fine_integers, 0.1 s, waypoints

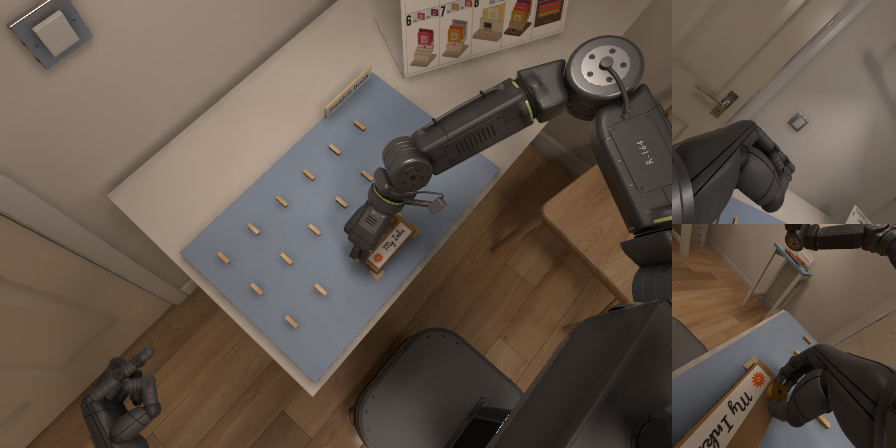R 444 -60 49, 0 -1 -100, -9 100 -2, 17, tips 13 24 104, 20 54 105, 5 53 105, -8 33 49, -18 34 44. L 504 289 340, 25 -97 1, -97 -25 1, 0, tips 18 -37 67, 15 -40 105, 5 -37 63, -8 -34 56, -19 -32 50. Camera 342 179 868, 20 -26 -94, -74 -67 3
44419,-5981,4894,-1478,31344,-235,1727,1254,2367,10399,1988,5399,10485,492,5309,10483,-820,3348,4876,-1770,3352,4404,50387,28907,34049,13890,-10705,13926,0,1809,-3691,6742,1486,-3977,10452,481,-3694,6289,-818,-3372,5557,-1906,-3242,5000

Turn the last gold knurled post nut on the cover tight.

44427,-5871,4976,6248,30804,-111,198,1354,4050,9895,1898,4783,10303,441,4545,10205,-830,3353,4864,-1761,3433,4312,50483,29030,33998,13895,-10779,13943,0,1807,-3700,6740,1450,-3951,10451,505,-3668,6328,-804,-3325,5627,-1879,-3234,5071
